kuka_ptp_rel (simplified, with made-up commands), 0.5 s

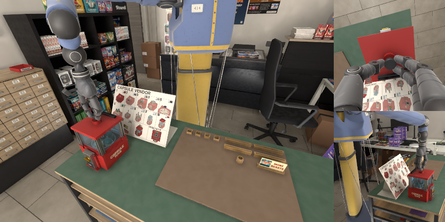R joints 102 66 -121 101 -70 1 -106, 679 -563 266, -1 -1 -100, -65 -76 1, 20, tips 0 -22 176, 15 21 178, -15 20 177. Torso joints 942. Base. Camera 1244 -208 650, -84 -4 -55, -3 100 -2

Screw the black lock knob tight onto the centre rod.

PTP_REL {A1 -3.42, A2 0.39, A3 4.30, A4 -1.35, A5 -1.59, A6 0.18, A7 52.06}
GRIP(5.9)
SET_torso({t1 4.2})
